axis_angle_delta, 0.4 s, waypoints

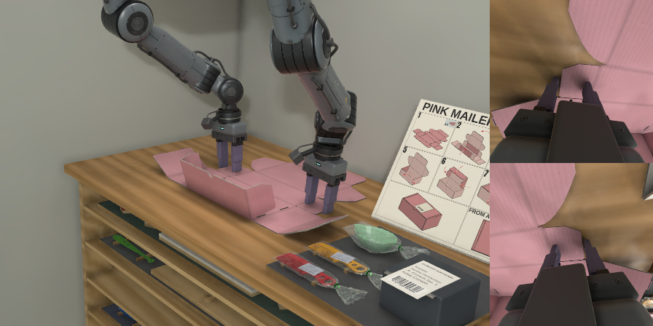R 442 -84 16, 0 9 -100, 0 -100 -9, 48. L 445 251 15, -1 -9 -100, -1 -100 9, 48. Base. Camera -646 -1022 603, 63 70 -33, 75 -66 4

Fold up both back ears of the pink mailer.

right position: -0.1 1.3 -0.1
left position: 0.0 -1.4 0.0; rotation: -0.09 -0.99 -0.06 0.1
base: 0.0 0.0 0.0
